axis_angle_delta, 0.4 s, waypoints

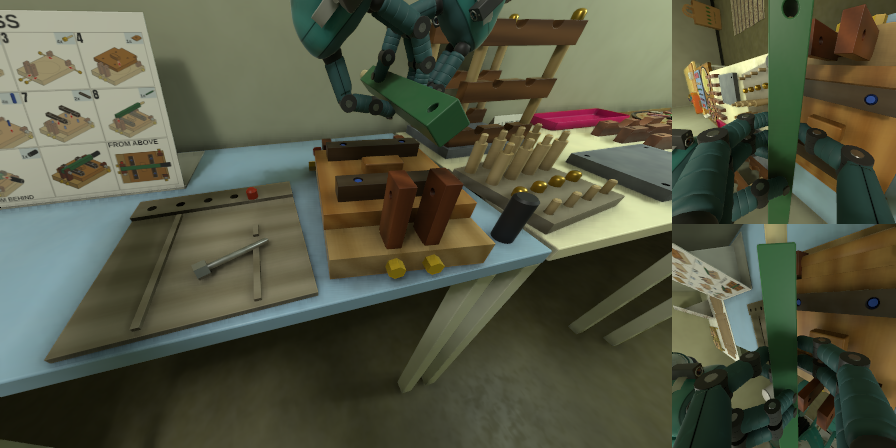R 563 -79 190, -10 72 -69, 9 -69 -72, 26, tips 0 -22 146, 12 20 147, -12 21 146. L 507 -78 187, 10 -70 -70, -9 70 -71, 22, tips 0 20 144, 12 -20 146, -12 -20 146. Base. Head 0 40. Camera 193 0 243, 77 0 -64, 0 -100 0

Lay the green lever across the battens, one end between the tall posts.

right position: 0.0 0.0 0.0; gripper: 0.6; thumb: 0.0 4.0 -2.5; index: 0.0 -3.3 -1.7; middle: 0.0 -3.1 -1.6
left position: 0.0 0.0 0.1; rotation: 0.01 -0.97 0.24 0.1; gripper: 0.8; thumb: 0.0 -4.1 -2.7; index: 0.0 3.6 -2.0; middle: 0.0 3.7 -2.1
head: 0.1 0.0
